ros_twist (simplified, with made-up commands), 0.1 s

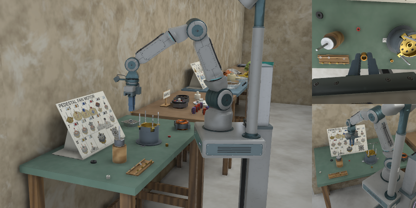R 512 54 1052, 2 0 -100, -30 -95 -1, 14. Base. Camera 417 1822 1450, -2 -98 -21, -100 1 1

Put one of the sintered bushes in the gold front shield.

twist: {linear: {x: -0.121, y: -0.246, z: -0.021}, angular: {x: -0.01, y: -0.01, z: -0.10}}
gripper: {position: 0.012}
cmd_vel: {linear: {x: 0.000, y: 0.000}, angular: {z: 0.00}}
